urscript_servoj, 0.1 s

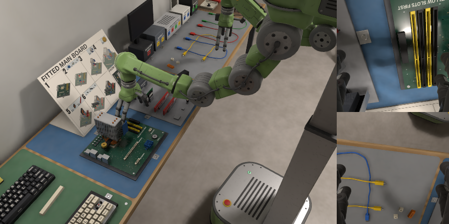R joints 6 -19 80 56 113 156 -3, 479 -236 160, 0 0 -100, -34 94 0, 126, tips 18 -74 147, 18 74 147, -18 74 147, -18 -74 147. L joints 16 23 18 63 133 130 26, 570 341 50, 0 0 -100, 1 100 0, 126, tips 18 74 147, 18 -74 147, -18 -74 146, -18 74 147. Torso joints 742. Base. Camera -147 958 930, 46 -56 -69, -78 -63 -2
servoj([0.0968, -0.3373, 1.3876, 0.9725, 1.9658, 2.7271, -0.0511]) # right
rq_move(0) # right
set_thumb([0.018, -0.074, 0.147]) # right
set_index([0.018, 0.074, 0.147]) # right
set_middle([-0.018, 0.074, 0.147]) # right
set_ring([-0.018, -0.074, 0.147]) # right
servoj([0.2846, 0.3951, 0.3194, 1.1001, 2.3180, 2.2731, 0.4566]) # left
rq_move(0) # left
set_thumb([0.018, 0.074, 0.147]) # left
set_index([0.018, -0.074, 0.147]) # left
set_middle([-0.018, -0.074, 0.146]) # left
set_ring([-0.018, 0.074, 0.147]) # left
set_torso([0.742])
set_base([0.000, 0.000, 0.0000])

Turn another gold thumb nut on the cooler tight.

servoj([0.2807, 0.4738, 0.2760, 1.0345, 2.3522, 2.2219, 0.4928]) # left
set_thumb([0.019, 0.074, 0.146]) # left
set_index([0.018, -0.075, 0.146]) # left
set_base([0.000, 0.000, 0.0004])
